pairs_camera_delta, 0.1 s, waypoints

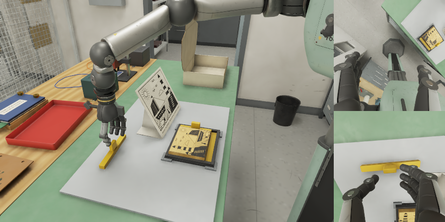R -198 93 871, 1 86 51, 27 -49 83, 48, tips 0 -34 145, 23 32 146, 0 32 146, -23 32 146. L 305 -107 345, 1 86 52, -38 -47 79, 126, tips 0 76 145, 23 -74 147, 0 -74 147, -23 -74 147. Base. Camera 611, -1 -86 -52

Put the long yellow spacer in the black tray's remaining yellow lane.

R: position x=-4 y=+0 z=+1 rotation rx=+0.0 ry=-1.1 rz=-0.1 grip=+1 thumb thumb_x=+0 thumb_y=+0 thumb_z=+0 index index_x=+0 index_y=+0 index_z=+0 middle middle_x=+0 middle_y=+1 middle_z=+0 ring ring_x=+0 ring_y=+0 ring_z=+0 | L: position x=+1 y=-1 z=+1 rotation rx=+0.0 ry=+0.0 rz=+0.1 | base forward=+0 left=+0 turn_left=+0.0
